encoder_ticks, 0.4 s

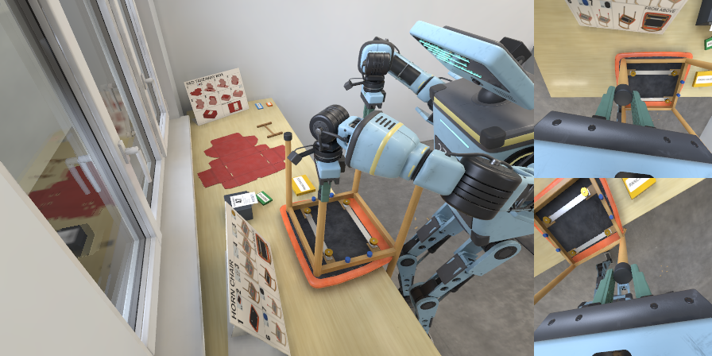R joints 139 48 -93 123 119 -96 77, 342 -193 420, 0 0 -100, -1 -100 0, 29. L joints 132 27 -102 70 110 -97 41, 565 201 420, 0 1 -100, 0 -100 -1, 29. Torso joints 474. Base. Camera 687 784 945, 4 -78 -62, -100 0 -6
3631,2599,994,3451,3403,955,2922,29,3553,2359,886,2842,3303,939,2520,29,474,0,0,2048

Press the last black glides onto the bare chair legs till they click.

3637,2598,1003,3450,3417,949,2923,0,3558,2357,893,2840,3310,926,2521,0,472,0,0,2048
